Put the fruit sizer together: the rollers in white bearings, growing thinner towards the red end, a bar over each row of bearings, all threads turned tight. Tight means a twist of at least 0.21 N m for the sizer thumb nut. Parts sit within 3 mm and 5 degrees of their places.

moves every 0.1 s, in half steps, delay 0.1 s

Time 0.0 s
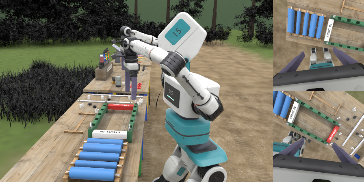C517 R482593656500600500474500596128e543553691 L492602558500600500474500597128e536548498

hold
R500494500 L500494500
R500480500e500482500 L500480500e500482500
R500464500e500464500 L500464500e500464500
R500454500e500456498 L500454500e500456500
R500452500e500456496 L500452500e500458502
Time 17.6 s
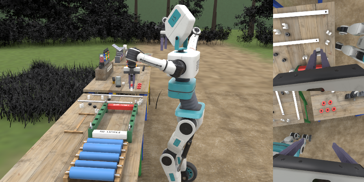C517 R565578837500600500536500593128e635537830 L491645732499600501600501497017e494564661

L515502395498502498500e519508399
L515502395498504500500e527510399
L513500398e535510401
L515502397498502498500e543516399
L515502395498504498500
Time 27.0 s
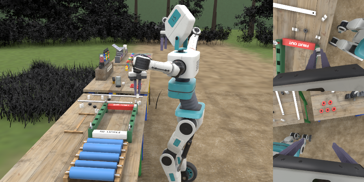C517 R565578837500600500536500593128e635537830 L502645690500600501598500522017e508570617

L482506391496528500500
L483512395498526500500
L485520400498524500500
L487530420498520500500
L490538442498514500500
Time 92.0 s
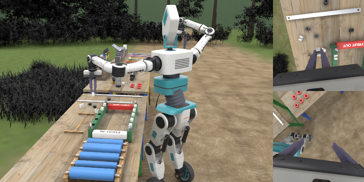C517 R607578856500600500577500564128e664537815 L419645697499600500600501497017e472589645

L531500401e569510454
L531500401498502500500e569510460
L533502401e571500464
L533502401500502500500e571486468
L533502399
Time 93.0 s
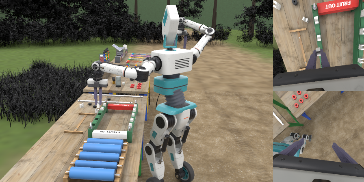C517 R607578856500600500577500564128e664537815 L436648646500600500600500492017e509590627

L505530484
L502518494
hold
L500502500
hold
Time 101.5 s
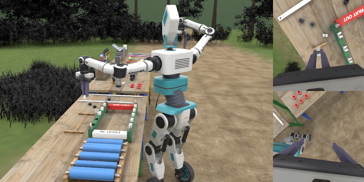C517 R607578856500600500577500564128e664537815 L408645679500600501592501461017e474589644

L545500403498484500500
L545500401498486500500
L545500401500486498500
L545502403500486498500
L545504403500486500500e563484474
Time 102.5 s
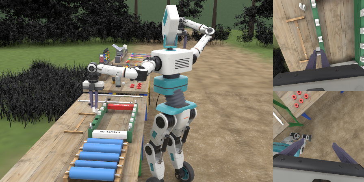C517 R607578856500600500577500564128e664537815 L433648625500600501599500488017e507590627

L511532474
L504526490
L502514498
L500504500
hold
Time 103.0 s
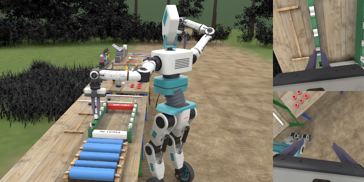C517 R607578856500600500577500564128e664537815 L436655618500600500600500491017e511592627

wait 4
L500502500
L500508500
L500510500
L500510500
L500512500
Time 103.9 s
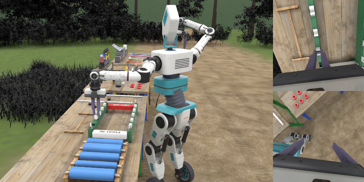C517 R607578856500600500577500564128e664537815 L436657618500600500600500491017e510592627

L500512500
L500512500
L500512500
L500512502
L500510502
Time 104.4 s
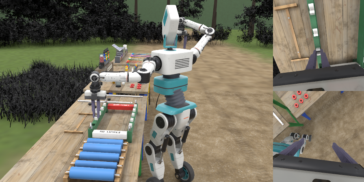C517 R607578856500600500577500564128e664537815 L436660618500600500600500491017e511593627

L500510502
hold
L500510500
hold
hold
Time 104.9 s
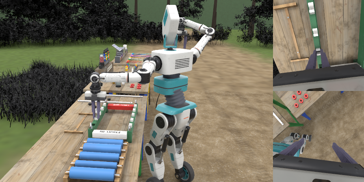C517 R607578856500600500577500564128e664537815 L436661618500600499600500492017e511593627

L498502500
hold
hold
hold
L500500500500500500500
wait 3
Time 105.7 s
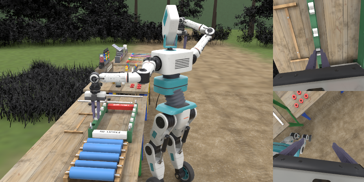C517 R607578856500600500577500564128e664537815 L436661618500600500600500491017e510593627

L500500500500500500512
hold
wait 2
L500498500
L498484506500496500500
L499466518500492500505
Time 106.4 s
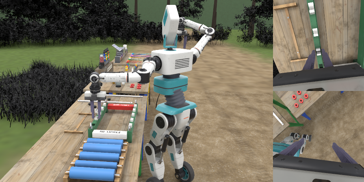C517 R607578856500600500577500564128e664537815 L436660618500600500600500492029e510593627

L495454544500484500500
L490452570500472500500
L487464586502466500500
L487478590502464500500
L487490592500462500500e470506507
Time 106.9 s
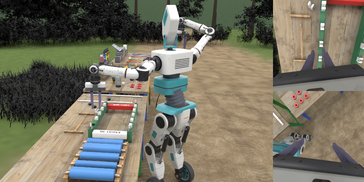C517 R607578856500600500577500564128e664537815 L433649635500600500599500515034e509590627

L487496594500462500500
L485500595502462500500
L485502593502462500500
L487502592502462500500
L487504592502462500500
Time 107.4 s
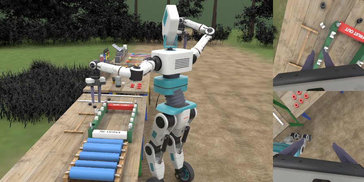C517 R607578856500600500577500564128e664537815 L430649661500600500587501549034e499590630

L487512592502462500500e447504524
L487524592500464498500
L487542584500466500500
L488560570502470500500
L494564548502480500500
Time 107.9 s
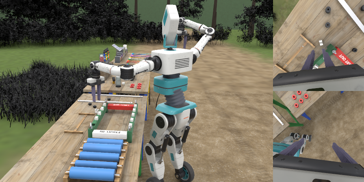C517 R607578856500600500577500564128e664537815 L426656685500600499566500575034e484589636

L497562526502488500500
L498548512
L498530504
L500514500500500502500
hold
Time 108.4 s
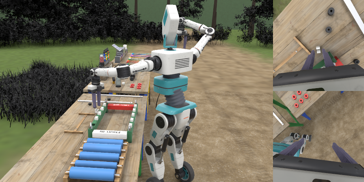C517 R607578856500600500577500564128e664537815 L425669691500600500560500580034e479589640

L500500498
hold
hold
hold
L500518500
L498536500500498500500e494506506
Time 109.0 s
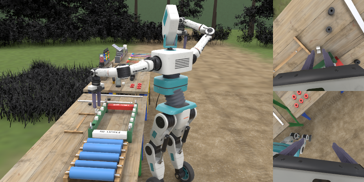C517 R607578856500600500577500564128e664537815 L425669691500600500560500580034e479589640

L498536500
L500524502
L502512500
hold
hold
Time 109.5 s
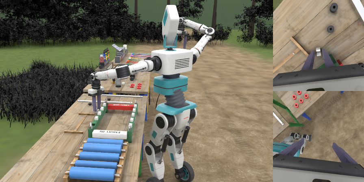C517 R607578856500600500577500564128e664537815 L425677691500600500559500581034e478589641

L500500500500500500466
hold
hold
hold
hold
hold
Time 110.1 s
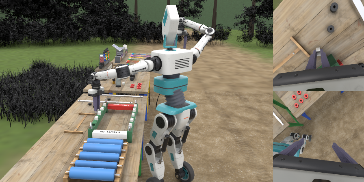C517 R607578856500600500577500564128e664537815 L425677690500600500559500581017e478589641

L500496500
L500476500
L500452498
L500426494500504500500
L501410482500506500500e520506487
L503408464500510498500e525510483
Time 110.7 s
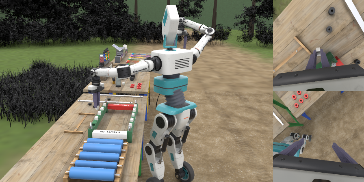C517 R607578856500600500577500564128e664537815 L425667690499600500560500580017e480589639

L506416444500518498500
L508436424498524500500
L509456408498528500500
L511476400500530498500
L509490396500532498500e545502481
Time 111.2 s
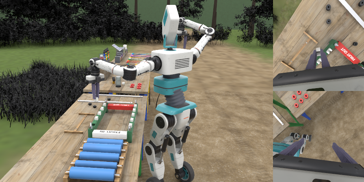C517 R607578856500600500577500564128e664537815 L427646673500600500574500568017e490590633

L509496396498534500500e545504483
L509498396498534502500e540504487
L511500394498532500500
L511502394498532500500
L509502396498534502500
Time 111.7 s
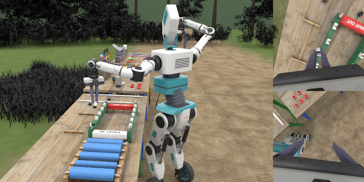C517 R607578856500600500577500564128e664536815 L430645644500600501591499542017e502590629

L509500396498534502500
L511502396498534500500
L511506396498534500500e500502500
L509512400498532500500e492506502
L507520408498528500500e488502504
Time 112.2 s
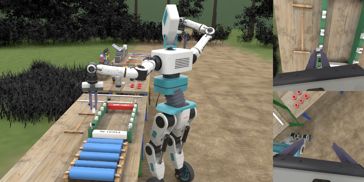C517 R607578856500600500577500564128e664537815 L432645617500600501599500514017e506589628

L506530428498524500500e486502504
L502536450498518500500
L499532474
L498526490498504502500
L500514498
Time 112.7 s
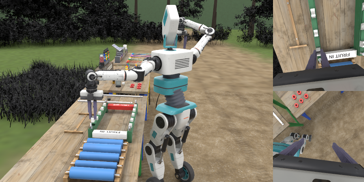C517 R607578856500600500577500564128e664537815 L434654597500600500600500493017e502591629

L500504500500500500500
L500500502
hold
hold
hold
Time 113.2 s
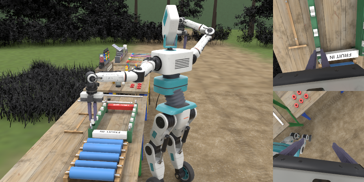C517 R607578856500600500577500564128e664537815 L434655597500600500600500492017e502592629

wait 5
L500502500
L500506500
L500510500
L500512500
L500512500
L500512500
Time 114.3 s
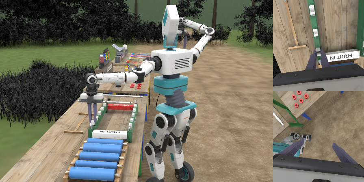C517 R607578856500600500577500564128e664537815 L434658597500600500600500492017e502592629

L500510498
L500510498
L500512500
L500512502
L500510500
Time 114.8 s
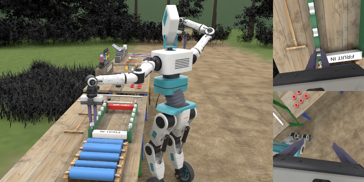C517 R607578856500600500577500564128e664537815 L434661597500600500600500492017e502594629

L500506500
L500502500
hold
hold
L500502500500500500512
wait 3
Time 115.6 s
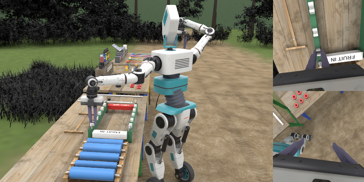C517 R607578856500600500577500564128e664537815 L434662597500600500600500492017e502594629

hold
hold
L500494500
L500476500
L500458500
